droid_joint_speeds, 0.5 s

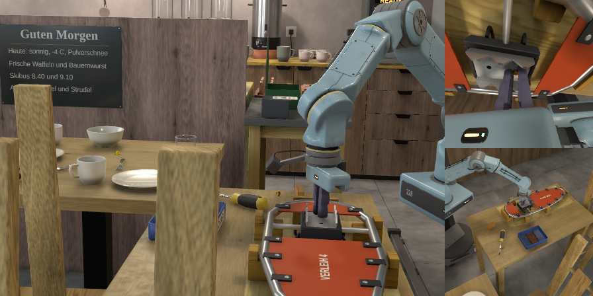R joints -25 51 11 73 -29 66 -162, 600 325 74, 1 0 -100, 3 -100 0, 10. Torso joints 485. Base. Camera 1077 1418 445, -25 -95 -21, -97 25 2

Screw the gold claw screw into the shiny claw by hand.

[-0.19, -0.03, -0.34, 0.03, 0.34, -0.05, 1.44, 1.00, 0.000, 0.000, 0.000, 0.000]
